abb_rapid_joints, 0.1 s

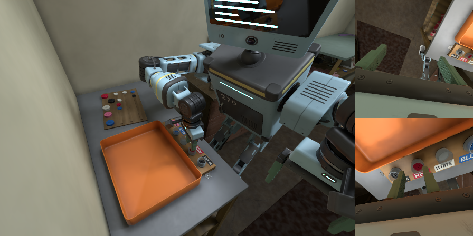R joints 125 15 -92 106 -82 87 -71, 409 5 97, -7 2 -100, -30 -96 0, 37. L joints 0 125 49 100 -59 96 -146, 461 363 299, 0 1 -100, 0 -100 -1, 110. Torso joints 357. Base. Camera 748 319 628, -48 -59 -65, -78 62 3
T_ROB_R: MoveAbsJ [124.8,14.7,-91.6,106.4,-82.4,86.9,-71.4], vmax, fine, tool0;
T_ROB_R: g_MoveTo 36.6;
T_ROB_L: MoveAbsJ [0.4,124.9,48.5,99.8,-58.7,96.4,-145.6], vmax, fine, tool0;
T_ROB_L: g_MoveTo 110.0;
Set_torso [356.7];
Set_base [0.0,0.0,0.0];

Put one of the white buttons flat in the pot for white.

T_ROB_R: MoveAbsJ [125.6,23.6,-91.5,113.0,-83.6,88.2,-73.5], vmax, fine, tool0;
Set_base [-0.2,0.1,0.0];
